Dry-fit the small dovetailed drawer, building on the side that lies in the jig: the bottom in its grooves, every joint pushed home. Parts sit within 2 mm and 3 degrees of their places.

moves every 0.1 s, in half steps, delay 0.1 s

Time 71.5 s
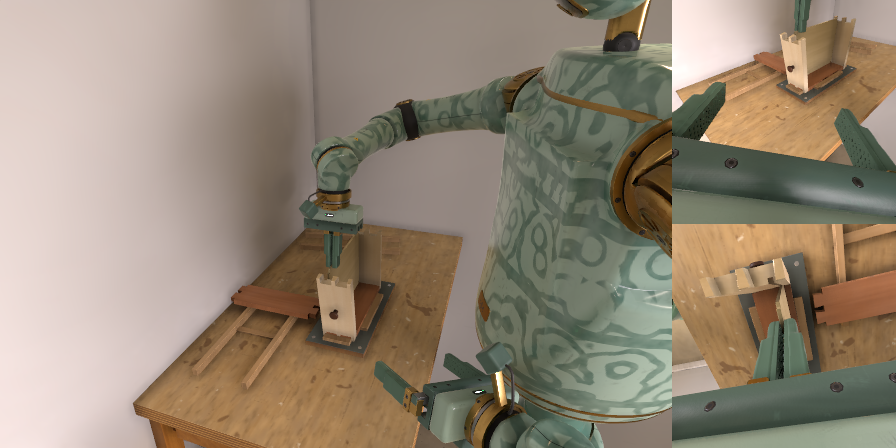C525 R496615446496599491407500536003e542553508 L525608367455517588588527540110e599580268

R501506504
R502506506
R505506507
R503508503504500499500
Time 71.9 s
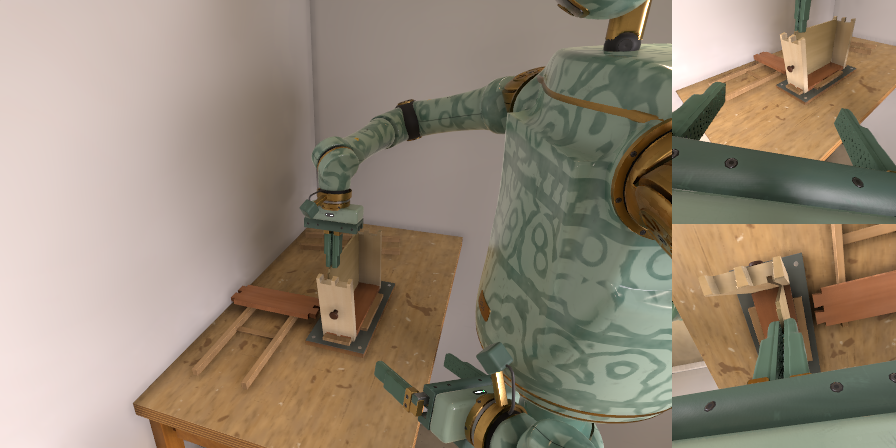C525 R496615447495599490407499536003e544553509 L525608367455517588588527540110e599580268

R502508499506500498500
R499512496505500496500
R499514496
R500518496502500499500
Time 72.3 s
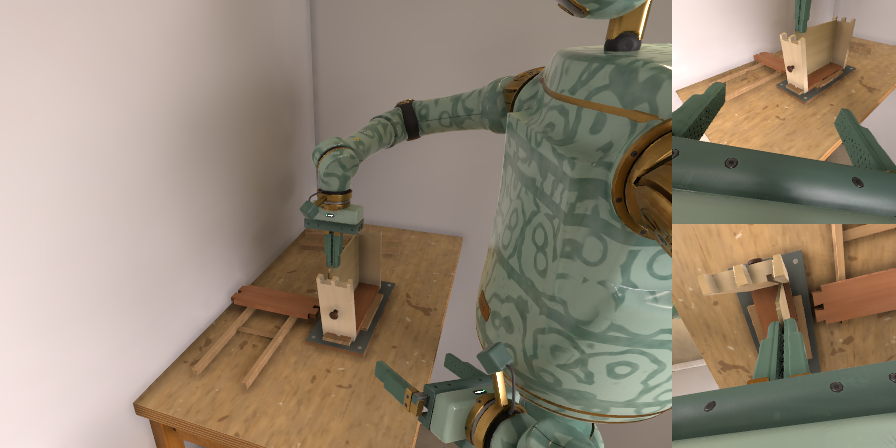C525 R496615447496600492407499536003e542553507 L525608367455517588588527540110e599580268

R500522494502500499500
hold
R501522497
hold
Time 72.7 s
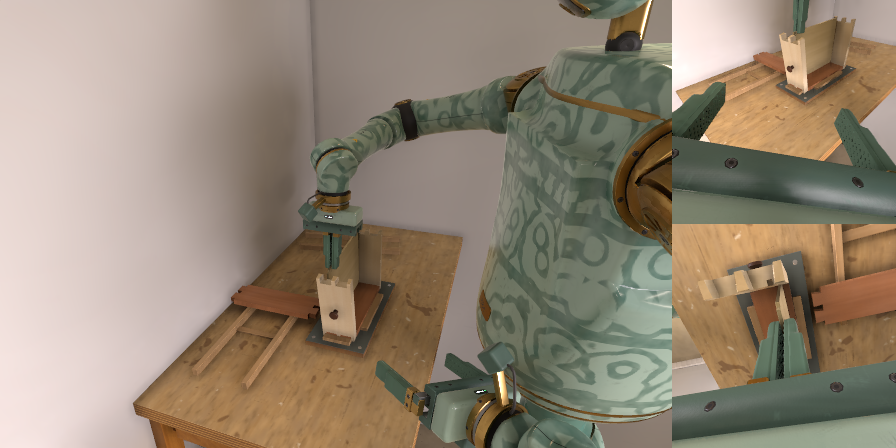C525 R495615446496600493407499536003e541553507 L525608367455517588588527540110e599580268

hold
R502514499497500499500
R502506499496500500500
R502498499
R502492499496500501500
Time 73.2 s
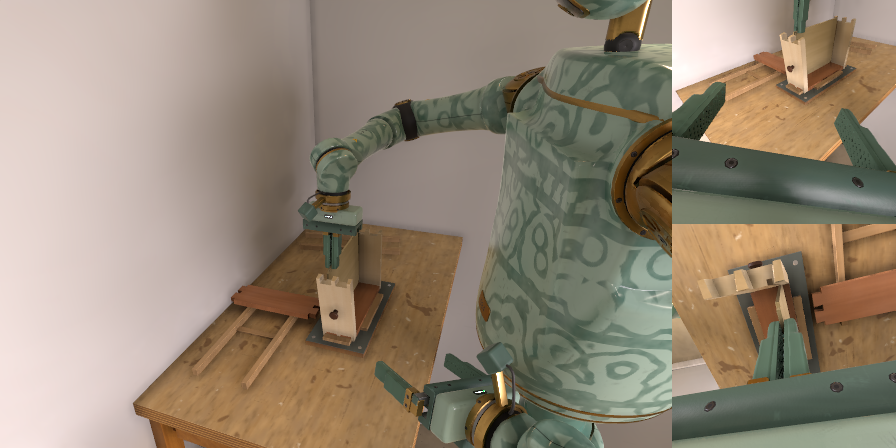C525 R495615446496600492407499536003e542553507 L525608367455517588588527540110e599580268

R501494497496500501500
R501500497
R499506498
R499508498
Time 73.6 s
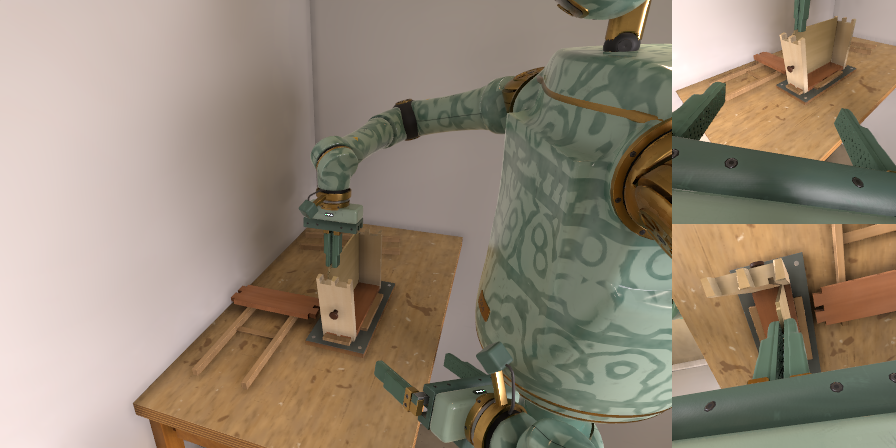C525 R496614446496600491407499536003e542553507 L525607367455517588588527540110e599580268

R501504502
R501504504
R503504507
R503504507
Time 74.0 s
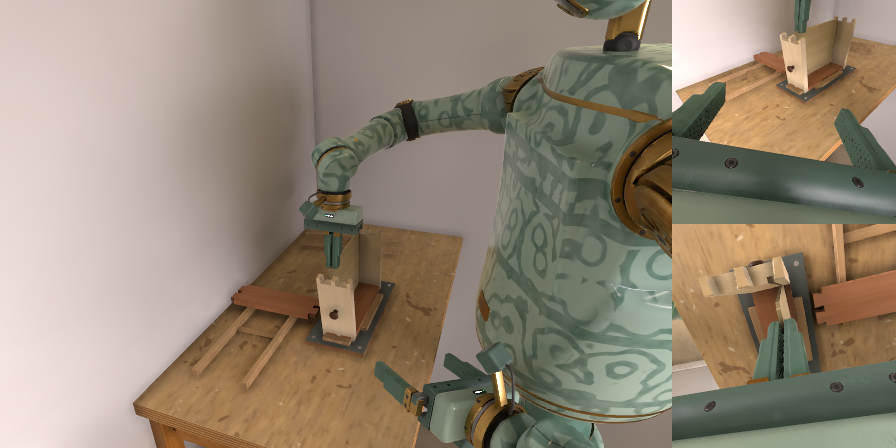C525 R496615447496599490407499536003e543553508 L525608367455517588588527540110e599580268

R501506504
R500508500504500499500
R501510497506500498500
R500512496506500498500
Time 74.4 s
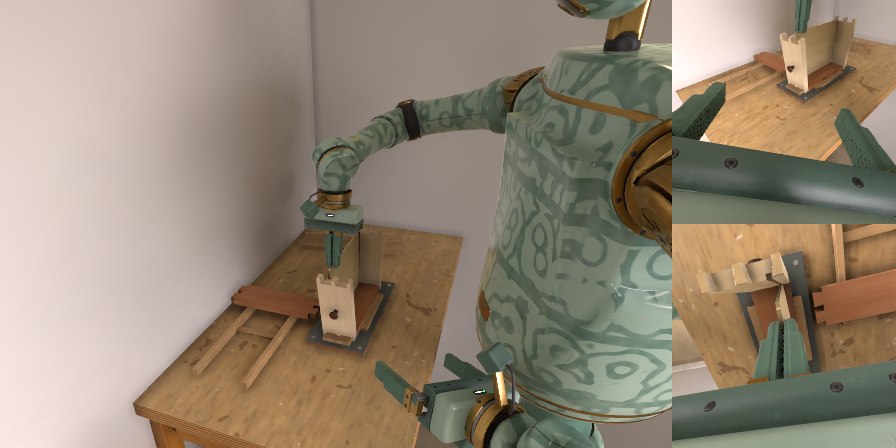C525 R496615447496599491407499536003e543553508 L525607367455517588588527540110e599580268

R498516494
R498520494501500497500
R500522496
hold
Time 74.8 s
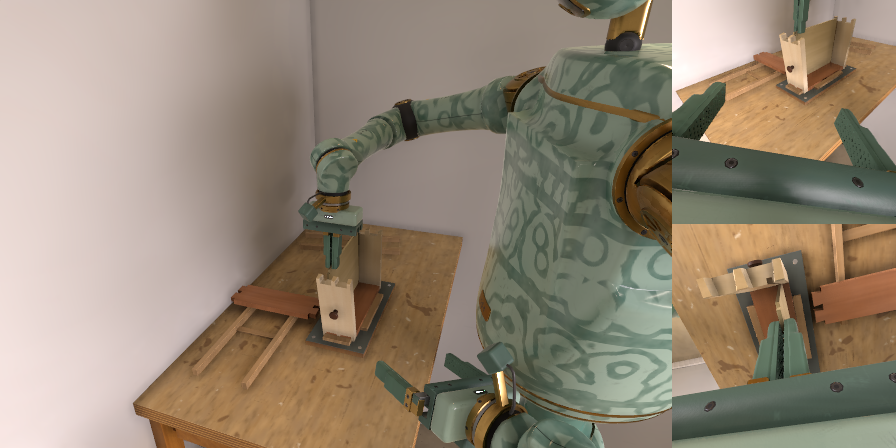C525 R495615446496600493407499536003e541553507 L525607367455517588588527540110e599580268

hold
R502514499497500499500
R502506499496500500500
R499498498
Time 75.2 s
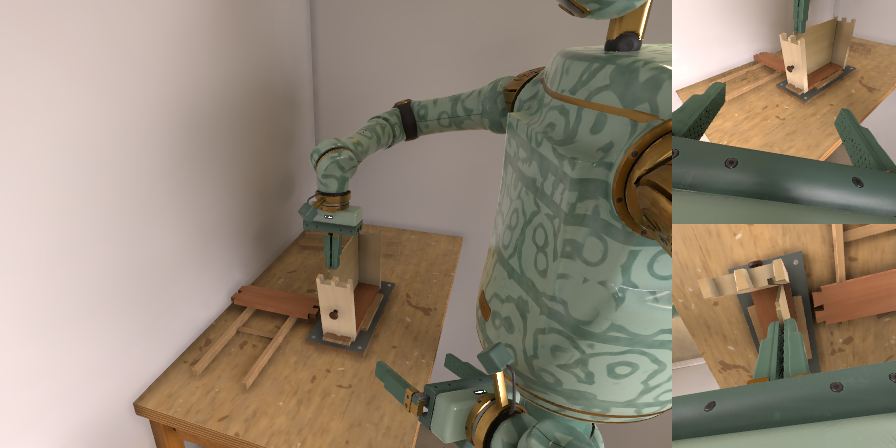C525 R496615446496600493407499536003e541553507 L525608367455517588588527540110e599580268

R499492498494500502500
hold
R501500497
R501506497
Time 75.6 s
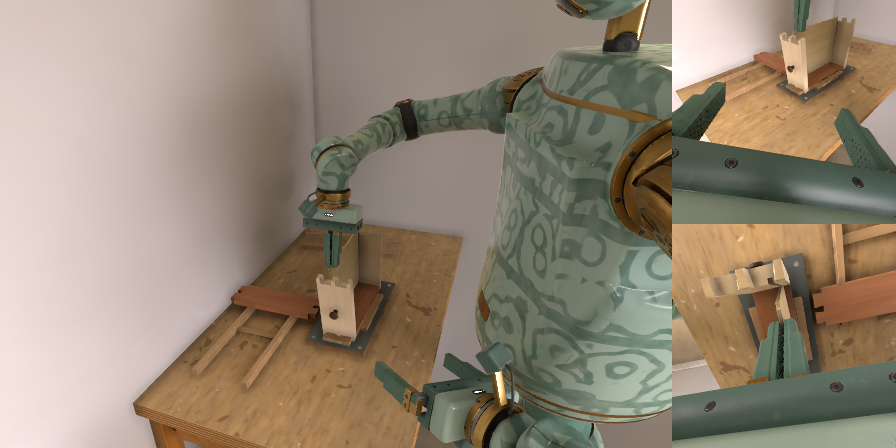C525 R496614446496600491407499536003e542553508 L525607367455517588588527540110e599580268

R499508498
R501504502
R502504506
R503504507
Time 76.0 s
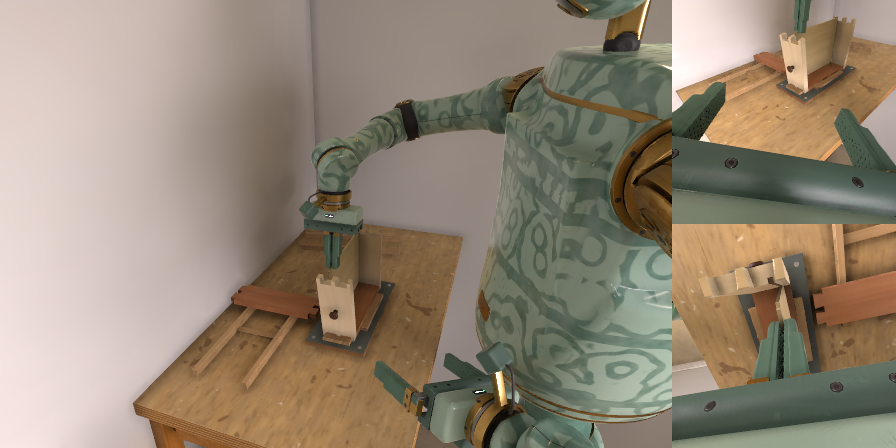C525 R496615446495599490407499536003e543553508 L525608367455517588588527540110e599580268

R504504509
R502506506504500499500
R500506500506500498500
R501510497506500498500
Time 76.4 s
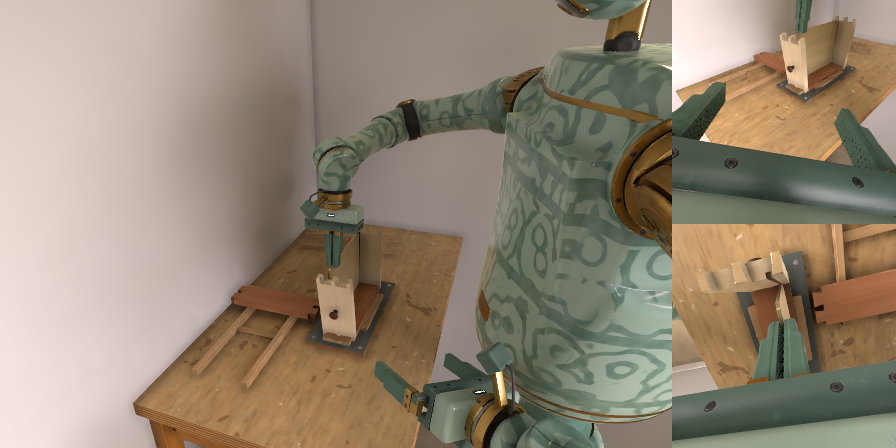C525 R496615447496599491407499536003e543553508 L525608367455517588588527540110e599580268

R499512496506500498500
R498516494
R500520494
R500522494499500498500
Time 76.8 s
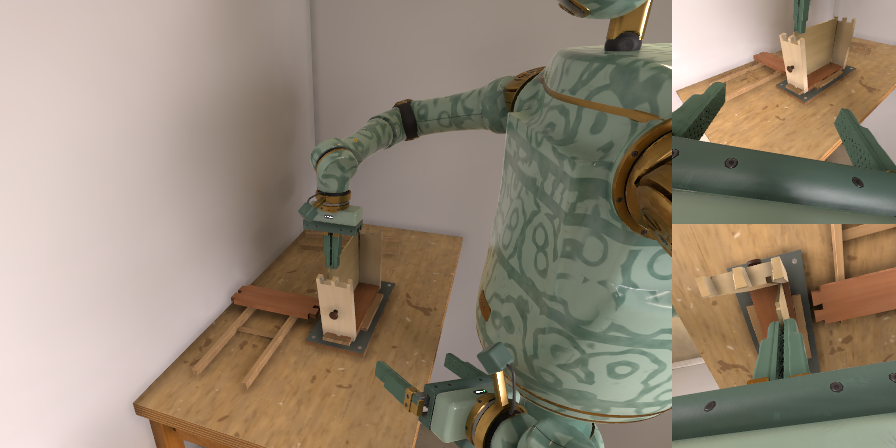C525 R496615446496600494407499536003e541553507 L525607367455517588588527540110e599580268

hold
hold
hold
R504516499
R504510499
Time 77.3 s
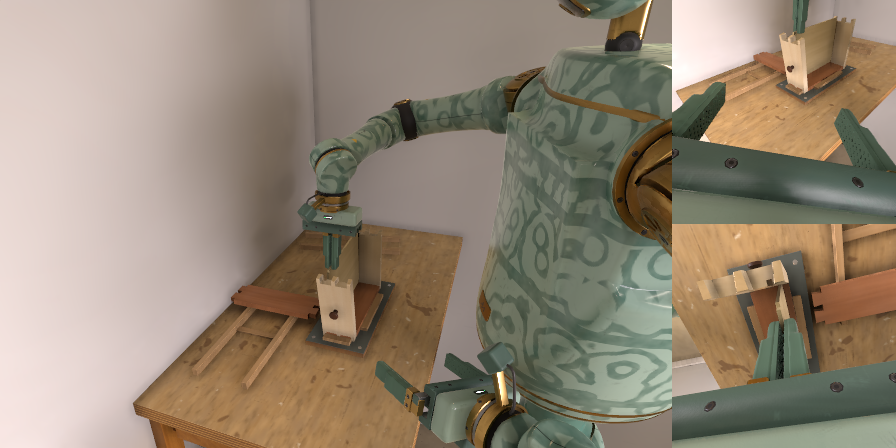C525 R495615446496600494407499536003e541553506 L525608367455517588588527540110e599580268

R501502497
R501496497
R502494499498500501500
R503494501496500501500
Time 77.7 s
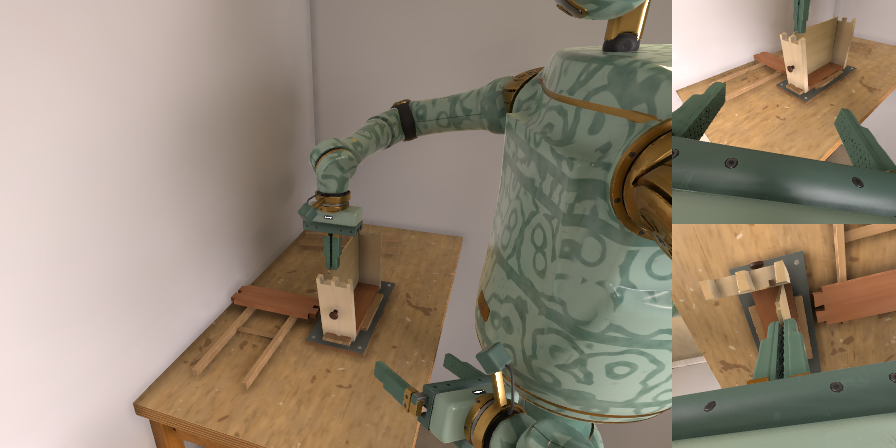C525 R496615446497600494407500536003e541553507 L525608367455517588588527540110e599580268

R503494501
R503496501498500501500
hold
hold
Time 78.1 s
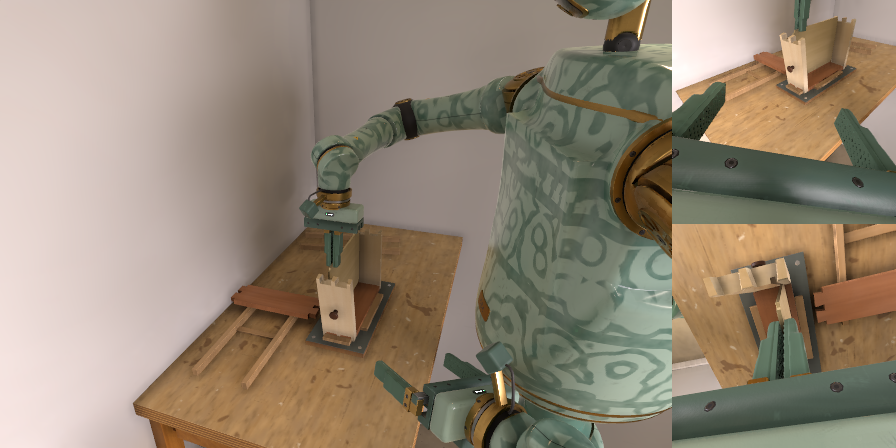C525 R496614446496600492407499536003e542552508 L525608367455517588588527540110e599580268

hold
R500498500498500501500
R501498502496500501500
R501502502496500501500
R501504502496500501500
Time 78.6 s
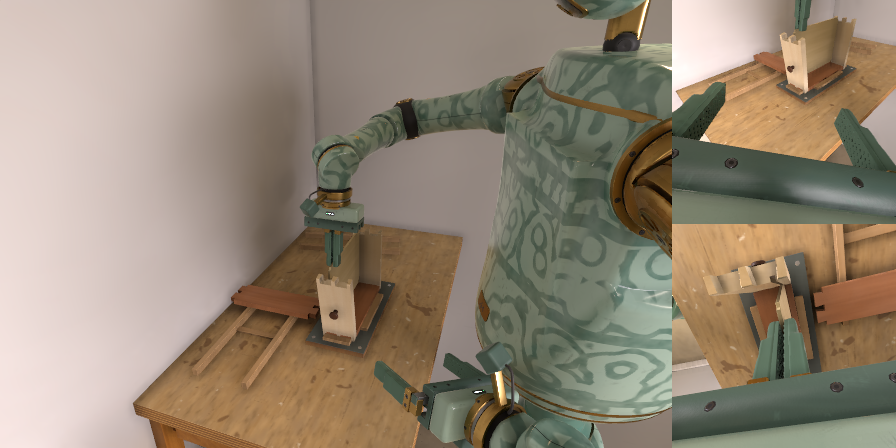C525 R496614446496599490407499536003e543553508 L525608367455517588588527540110e599580268

R501502504
R502502506
R503502503502500499500
R502504499504500499500
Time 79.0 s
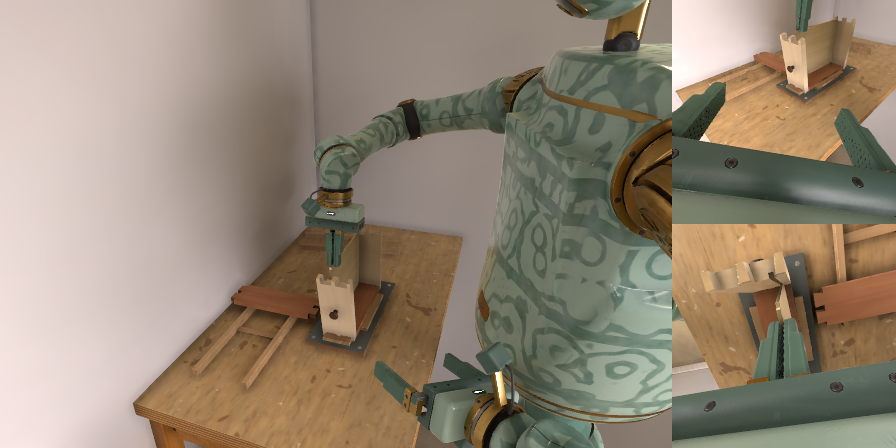C525 R497615447495599489407500536003e544553509 L525608367455517588588527540110e599580268

R499504496
R499504496502500499500
R499506496502500499500
R499508496
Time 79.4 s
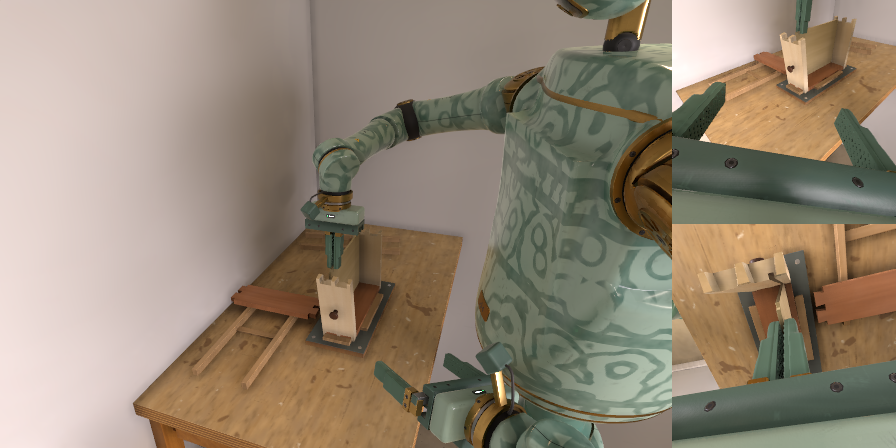C525 R496615447496600491407500536003e543553508 L525608367455517588588527540110e599580268

hold
hold
R499502498498500501527
hold
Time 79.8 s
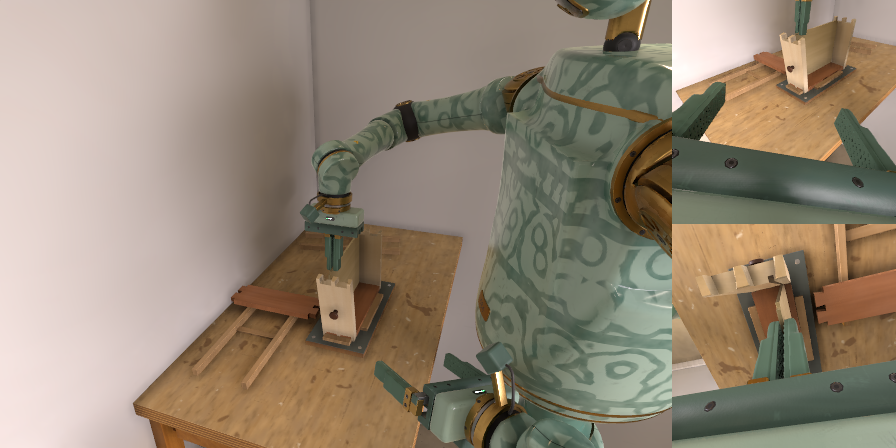C525 R496616446496600492407499536003e542554507 L525608367455517588588527540110e599580268

hold
R502500499
hold
R501496502
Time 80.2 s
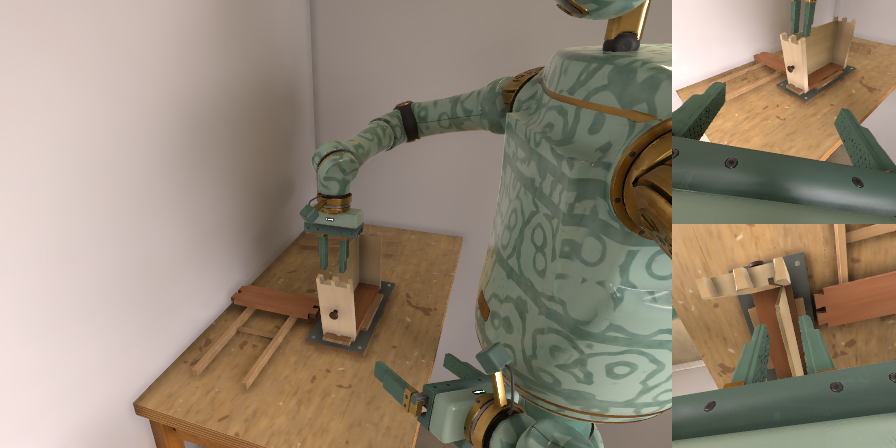C525 R496617446496600491407499536030e542554508 L525608367455517588588527540110e599580268

R500490500
R499480498502500499500
R500472494504500499500e492494495
R499470479507500497500
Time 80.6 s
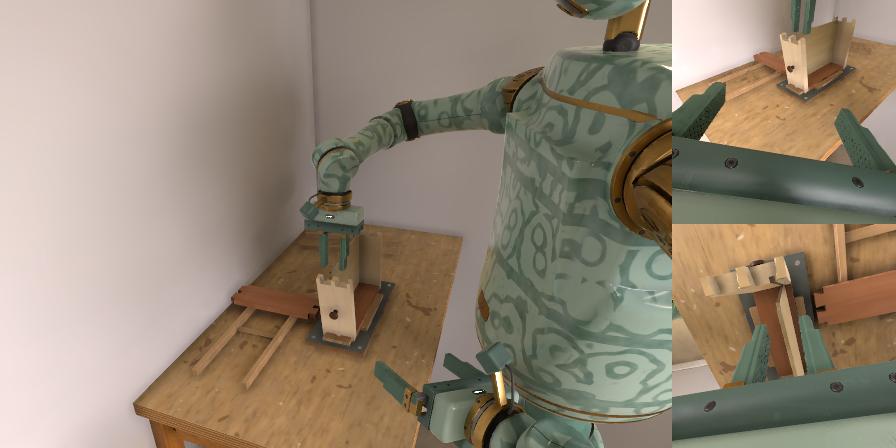C525 R496613446496600492407499536030e542553507 L525608367455517588588527540110e599580268

R496472461515500494500
R490482446522500492500
R490490438524500491500
R492498439524500491500
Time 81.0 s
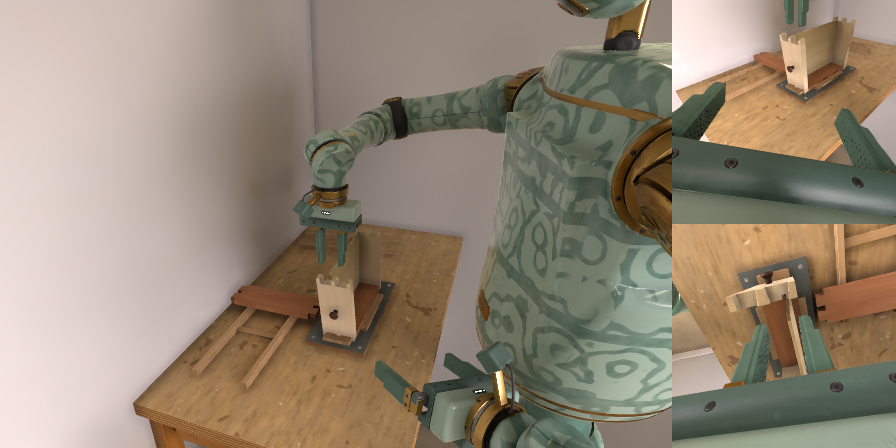C525 R495609436501600504407500536030e528549494 L525608367455517587588527540110e599580269

R496506448521500492500
R497514463515500494500
R497524475509500496500
R500530487
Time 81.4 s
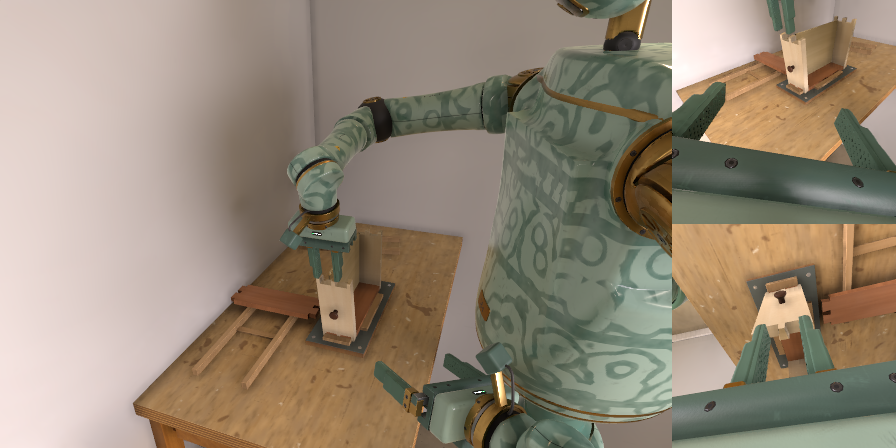C525 R494610427507598517407500536030e520548482 L525608367455517588588527540110e599580269

R501532497
R501526502501500502500
R501518502
R505512509500500500500
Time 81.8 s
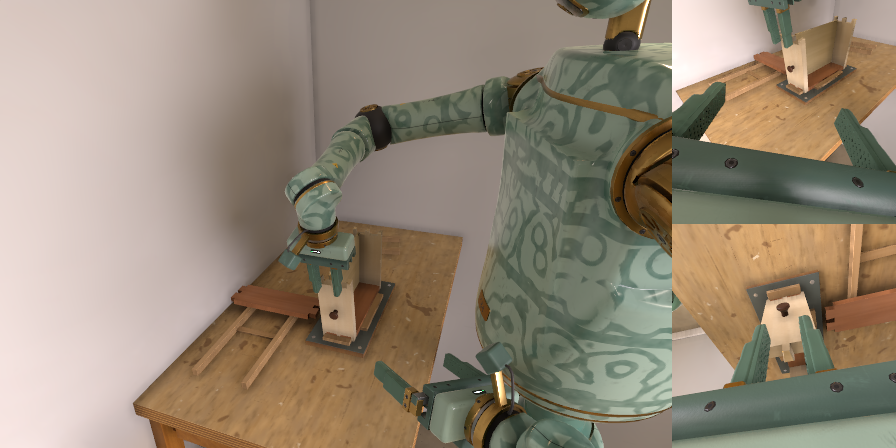C525 R493617425507598520407499536030e520551479 L525608367455517588588527540110e599580269

R508506516
R508502521
R507500519
R506500517
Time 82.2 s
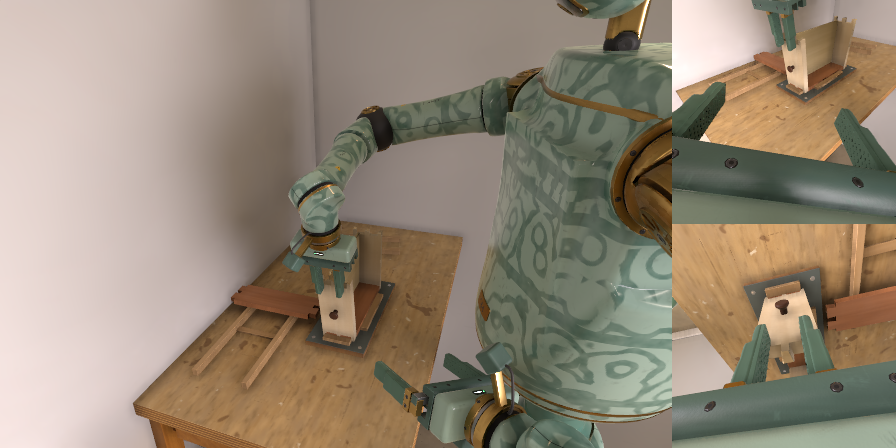C525 R495619429507598520407499536030e522552482 L525608367455517588588527540110e599580269

R506500515
R505500513
R504500509
R503500507
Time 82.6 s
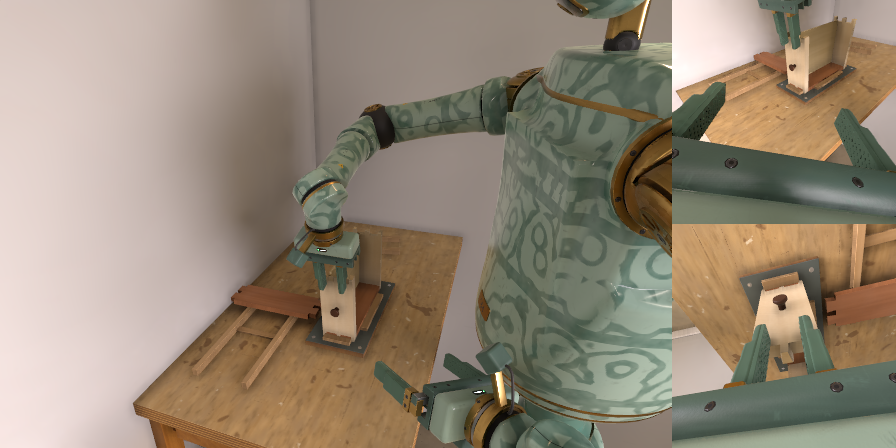C525 R496619431507598520407499536030e523552485 L525608367455517588588527540110e599580269

R503500507
hold
R502498499
R500498494
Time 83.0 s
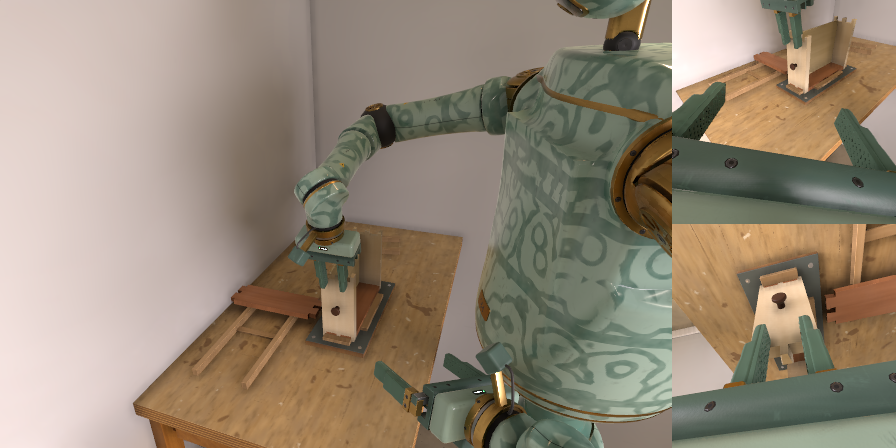C525 R496619433507598520407499536030e523551486 L525608367455517588588527540110e599580269

R496496489
R493492481
R491486476502500499500
R490480474504500499500
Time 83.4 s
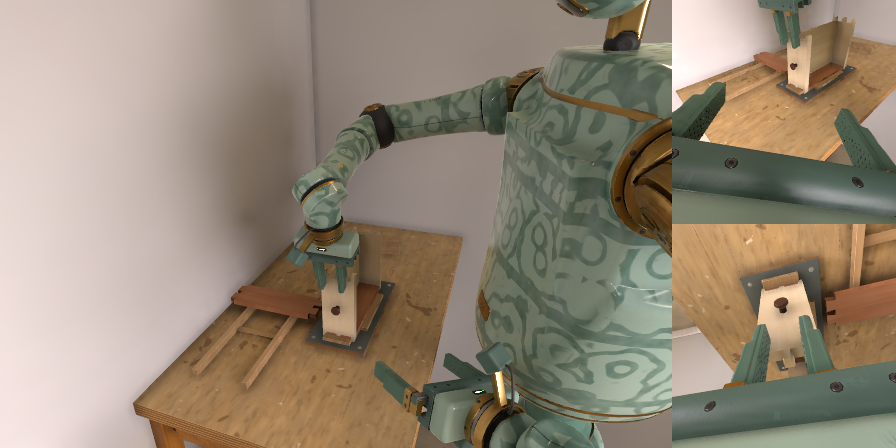C525 R495617430507598520407499536030e521550482 L525608367455517588588527540110e599580269

R491478476504500499500
R493478481504500499500
R497484486
hold
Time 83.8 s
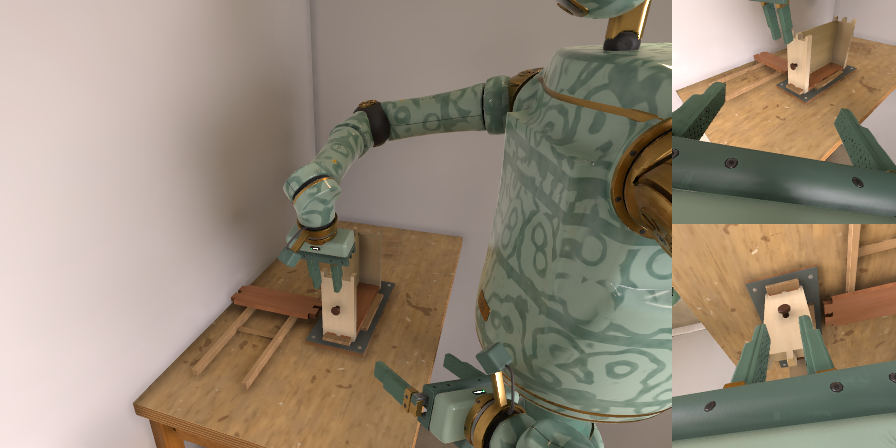C525 R493613425508597523407499536030e518547477 L525608367455517588588527540110e599580269

hold
R500498500
hold
hold
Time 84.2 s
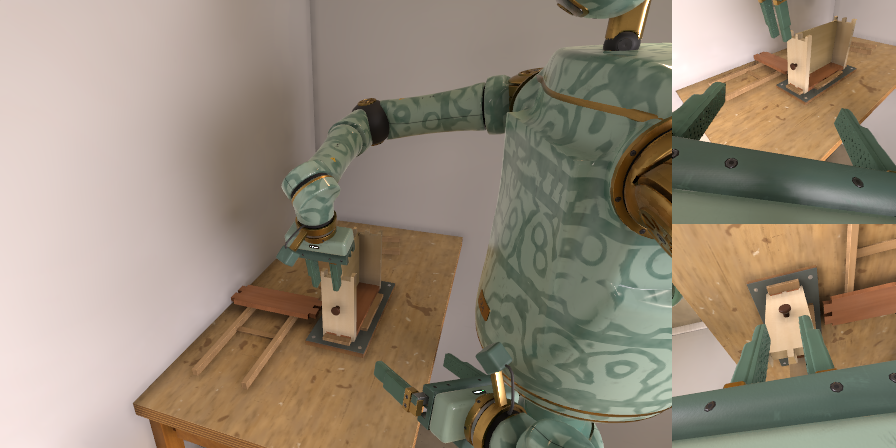C525 R493612424508597523407499536030e518547477 L525608367455517588588527540110e599580269

hold
R499494503496502500540
R498486505490504497540
R499478509484504497540e513504529
R498470511477506496526e522510543
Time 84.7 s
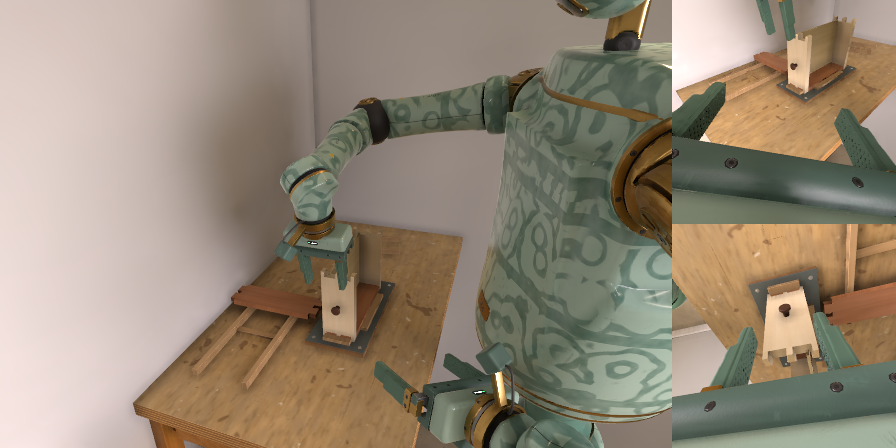C525 R493610425510598517407502538070e520547481 L525608367455517588588527540110e599580269

R496462512472510493500
R494458513467514493500
R492458514467514493500
R494460513467514493500
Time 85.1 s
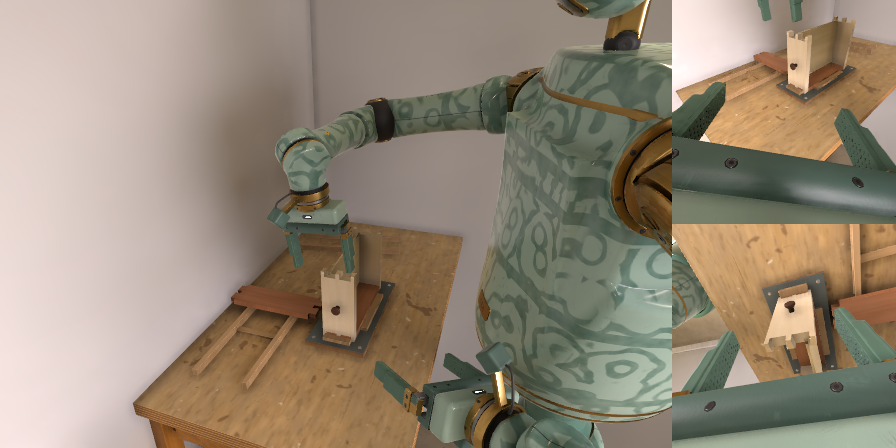C525 R492602428514599494411515543096e526549491 L525608367455517588588527540110e599580269

R493464511467516493500
R493466509467516493500
R493466509467516493500
R495468508467518491500
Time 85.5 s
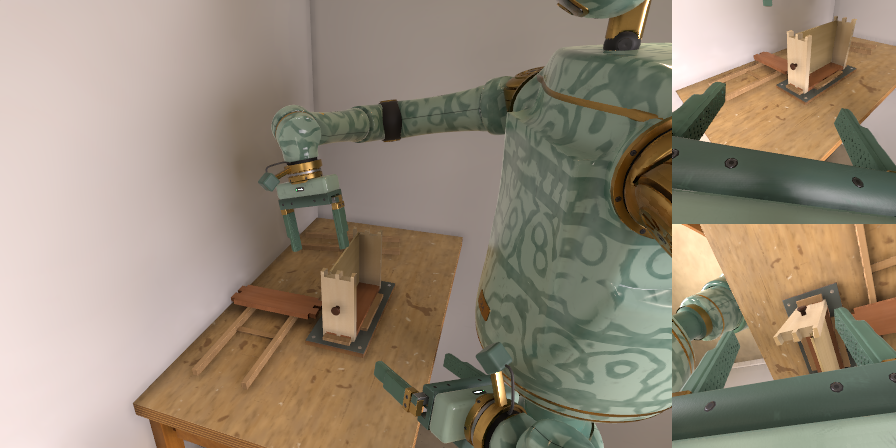C525 R490595430517594472417529547096e531551497 L525608367455517588588527540110e599580269

R493472509469518490500
R493472509469518490500
R493472509469520490500
R493474509471520490500
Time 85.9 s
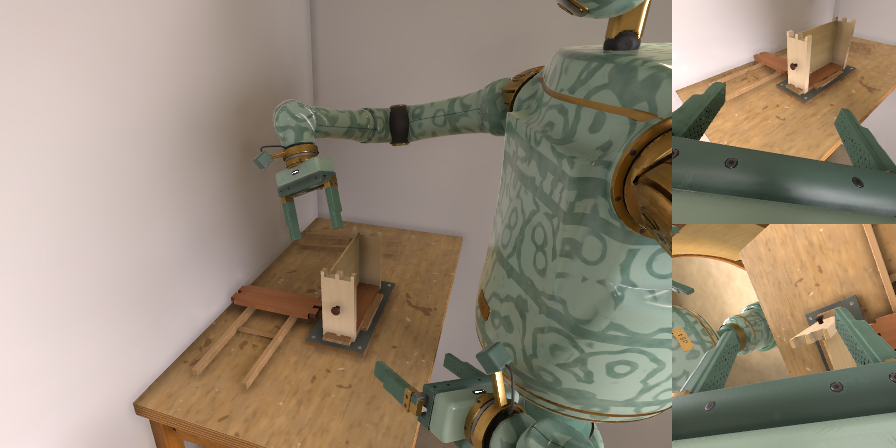C525 R488587432517581444427548549096e539556503 L525608367455517588588527540110e599580269

R492476507471520490500
R492478507471520490500
R493480509471520490500
R493480509471520490500
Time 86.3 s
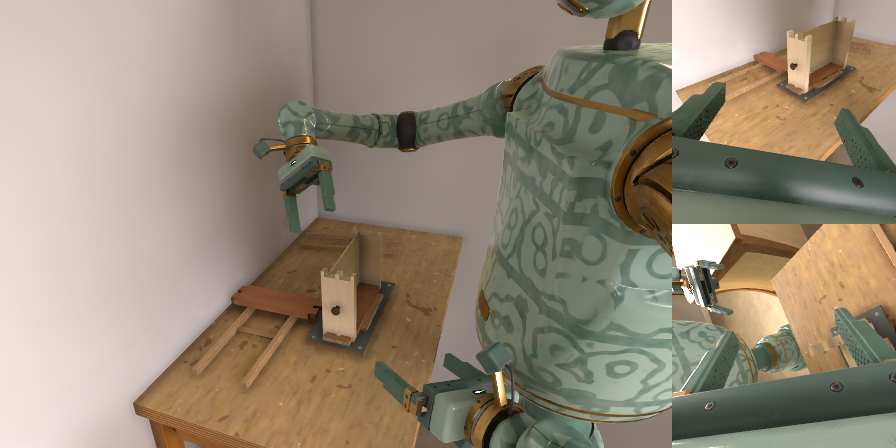C525 R487583434513568428437562547096e543560505 L525608367455517588588527540110e599580269

R492480507472520487500
R492482507472522487500
R491482510472522487500
R491484510474520486500
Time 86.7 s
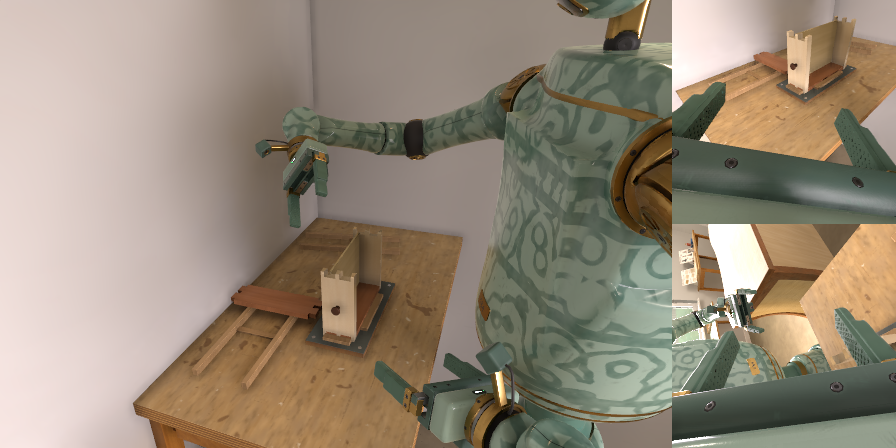C525 R485579436506549413451577540096e549565507 L525608367455517588588527540110e599580269

R491486510473520485500
R492486507473522485500e529534498
R492486507475522484500
R493488509475522484500
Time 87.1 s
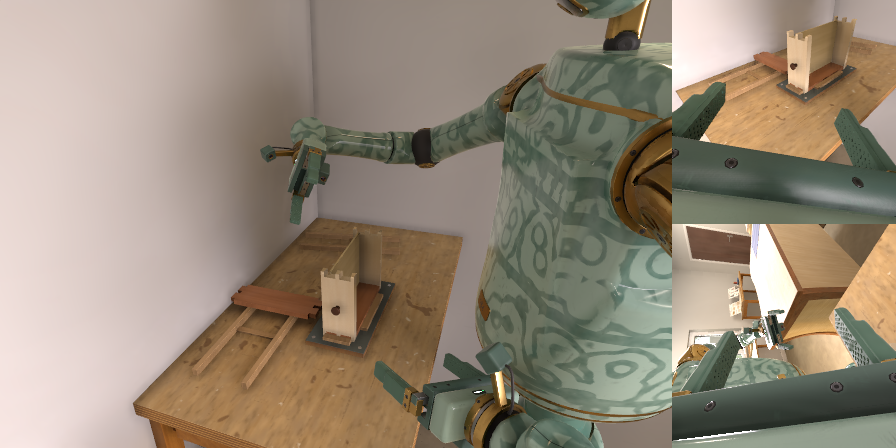C525 R483575438495530405466589530096e555571507 L525608367455517588588527540110e599580269

R491490510475522484500
R489490511474522482500
R489492511476520481500
R491494510476520481500
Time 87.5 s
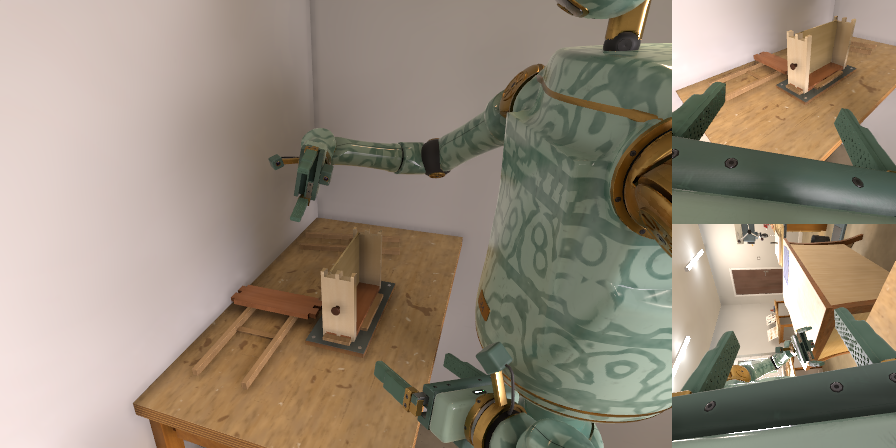C525 R480573440480511403484598514096e562578507 L525608367455517588588527540110e599580268

R491494510476522481500
R492494512476522481500
R492496512478522481500
R489498511478522481500
